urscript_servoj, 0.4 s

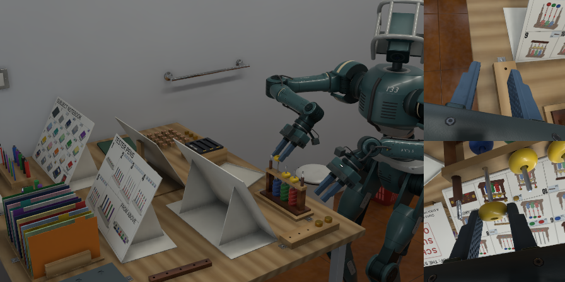R joints 88 27 -92 108 -137 87 90, 548 -80 183, 70 -9 -71, 13 99 0, 32. L joints 80 50 -77 89 67 -52 -155, 651 243 198, 68 -23 -70, -31 -95 1, 35. Torso joints 397. Base. Camera 1760 1275 994, -52 -77 -38, -83 56 -1
servoj([1.5440, 0.4786, -1.6082, 1.8852, -2.3906, 1.5162, 1.5729]) # right
rq_move(182) # right
servoj([1.3977, 0.8811, -1.3490, 1.5484, 1.1635, -0.9083, -2.7118]) # left
rq_move(175) # left
set_torso([0.397])
set_base([0.000, 0.000, 0.0000])

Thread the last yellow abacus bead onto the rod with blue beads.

servoj([1.5035, 0.4791, -1.6343, 1.8799, -2.4388, 1.4923, 1.5935]) # right
rq_move(198) # right
